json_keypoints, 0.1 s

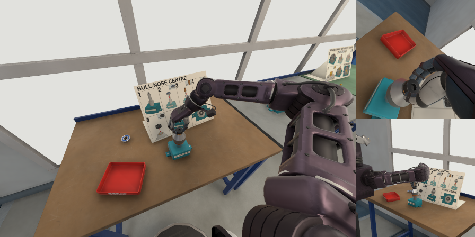R 438 -155 160, 0 -1 -100, 20 98 -1, 23, tips 13 22 105, 20 57 105, 6 58 105, -9 34 48, -18 34 43. Base. Camera 128 -32 526, 69 -26 -67, -36 -93 0
{"arm": {"points": [437.8, -154.5, 279.9, 433.9, -176.7, 160.1, 442.4, -134.1, 159.7], "thumb": [13.4, 21.7, 104.6], "index": [20.2, 57.3, 105.2], "middle": [5.7, 58.1, 105.2], "ring": [-8.6, 34.1, 48.1], "little": [-18.0, 34.0, 43.3]}, "base": [0.0, 0.0, 0.000]}

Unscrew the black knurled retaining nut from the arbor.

{"arm": {"points": [438.3, -154.9, 280.6, 443.3, -169.2, 160.7, 434.6, -141.7, 160.5], "thumb": [12.1, 36.4, 100.6], "index": [19.5, 50.5, 103.6], "middle": [5.3, 49.1, 102.1], "ring": [-8.6, 35.1, 47.1], "little": [-18.0, 34.9, 42.3]}, "base": [0.1, 0.0, 0.000]}
